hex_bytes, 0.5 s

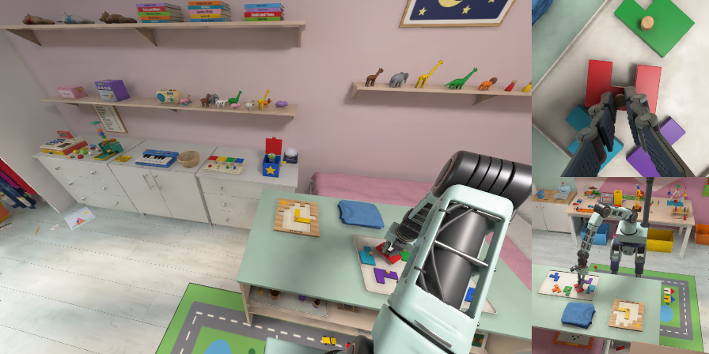R 551 748 426, 17 97 18, 73 0 -68, 14. Base. Camera 812, 0 61 79, 100 0 0

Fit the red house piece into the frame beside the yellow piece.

88548E5B887E813624ED2800800800
